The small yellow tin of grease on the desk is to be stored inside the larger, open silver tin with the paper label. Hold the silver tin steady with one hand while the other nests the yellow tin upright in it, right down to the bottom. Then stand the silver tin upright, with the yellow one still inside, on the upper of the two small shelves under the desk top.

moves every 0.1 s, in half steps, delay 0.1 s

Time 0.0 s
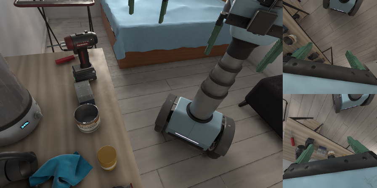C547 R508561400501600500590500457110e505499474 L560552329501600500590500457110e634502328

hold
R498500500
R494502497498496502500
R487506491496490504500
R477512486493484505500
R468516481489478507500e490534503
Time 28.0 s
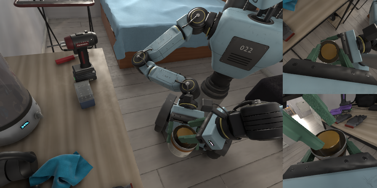C547 R548625306480535408402501521084e513622414 L546611312457585532559500581059e641567319

hold
hold
R492508517500504500500 L515492491
R482520538500508500500 L530484483
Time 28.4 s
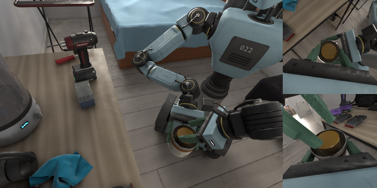C547 R548625306480535408402501521084e513622414 L547610312457585532559500581059e640567319

R472530557500512502500 L541474474
R465538569500514502500 L547470469
R460544578500516500500 L550470467
R459546584500518500500 L545474472
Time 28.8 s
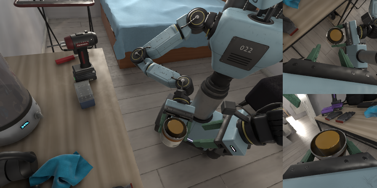C547 R541633320471534411405500531084e511624425 L556604306457584532559500581059e648565316

R457548586500518500500 L534480477
R457548586500520500500 L526486483
R457548588500520500500 L515492491
R457548588500518500500
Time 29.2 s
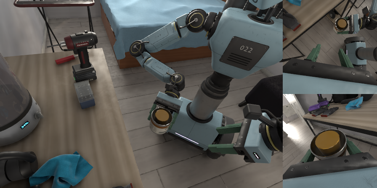C547 R531644339459534416410501544084e509624443 L563600301457584532559500581059e655563313

R455548586500518502500
R455548586500520502500
R457548588500520500500
R457550588500520500500
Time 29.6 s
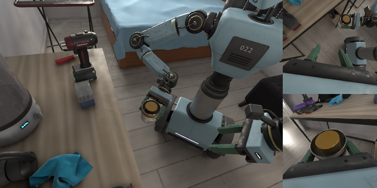C547 R522654358447534422417500556084e507619459 L563600301457584532559500581059e655563313

R455550588500518500500
R455548588502518500500
R455548588502520500500
R457548586500520500500
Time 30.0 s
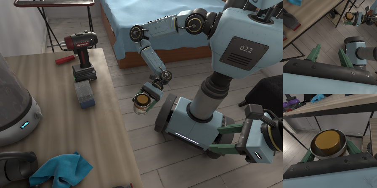C547 R512665378437534430426500567084e507612469 L563600302457584532559500581059e655563313

R457548588500520500500
R457548590500520500500 L500500500498500500500
R457548590500520500500
R457550588500518500500
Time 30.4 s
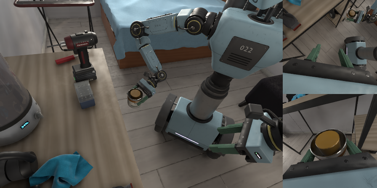C547 R502676397428534440436501577084e507608475 L563600302457585531559500581059e655562313

R457548588502518500500
R457548590502520500500
R455548590500520500500
R457548588500520500500
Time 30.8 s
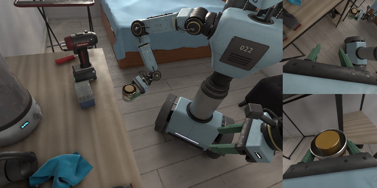C547 R494685415421534449446500584084e508607479 L563600301457585531559500581059e655562313

R459548588500520500500
R459546586500518500500
R464542579502516500500
R469534565502514500500
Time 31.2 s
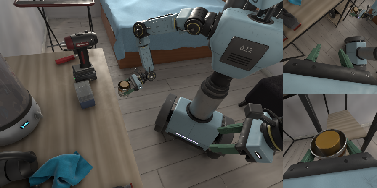C547 R483697436414534462460501592084e511609481 L563600301457585531559500581059e655562313

R479526548500512500500
R485516533500508500500
R492508517
hold
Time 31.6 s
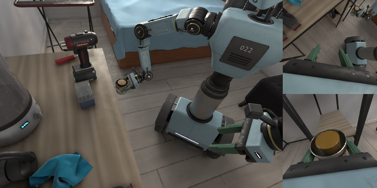C547 R479702445412534468466500594084e513612482 L563600301457585531559500581059e655562313

hold
hold
hold
R481500494
R459502488
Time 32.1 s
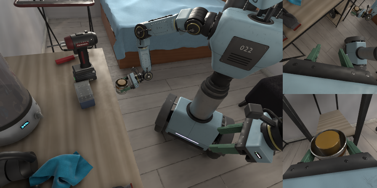C547 R479703446412534468466500594084e513612482 L563600301457585531559500581059e655562313

R439504484
R429504483
R424504480500502500500
R424506480
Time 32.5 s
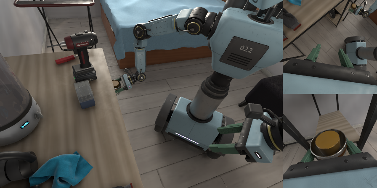C547 R465704442411534468466500594084e512612480 L563600301457585531559500581059e655562313

R423506482
R421504482e493512473
R423504482e493516469
R429504483
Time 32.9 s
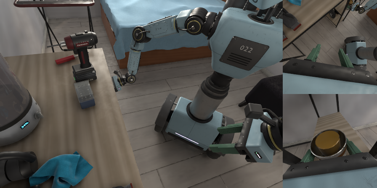C547 R447705437411534469467500594084e511615475 L563600301457585531559500581059e655562313

R439506486
R449506489
R463510492
R476514496
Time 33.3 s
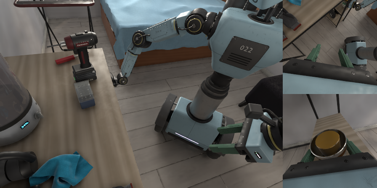C547 R434707434411534469467500594084e511620469 L563600301457585531559500581059e655562313

R488516497
R494514497
R498514500
R498512502
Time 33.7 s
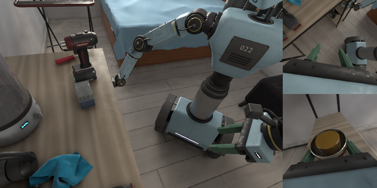C547 R432710433411534469467500594084e513625464 L563600301457585531559500581059e655562313

hold
hold
hold
R502502500500500500526
hold
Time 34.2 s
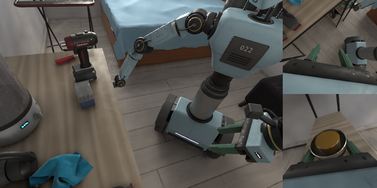C547 R432712433411534469467500594084e514627462 L563600301457585531559500581059e655562313

hold
R500500500
hold
hold
R510498503
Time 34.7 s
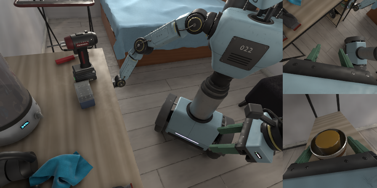C547 R432712433411534469467500594110e515627462 L563600301457585531559500581059e655562313

R531492509
R554486518
R572482523
R584482529
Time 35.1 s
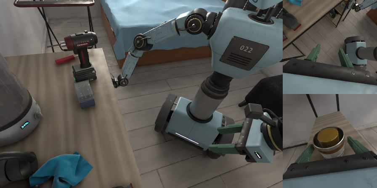C547 R437711435411534469467500594110e513622468 L563600301457585531559500581059e655562313

R591480531
R589480529
R582482528
R566484523
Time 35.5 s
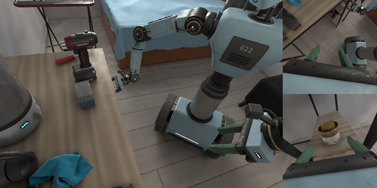C547 R458706443411535469467500594110e512614478 L563600301457585531559500581059e655562313

R549488517
R529494509
R514498505
hold
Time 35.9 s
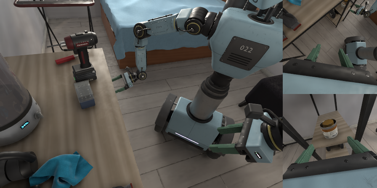C547 R469703447411534469467500594110e512611481 L563600301457585531559500581059e655562313

hold
hold
hold
hold
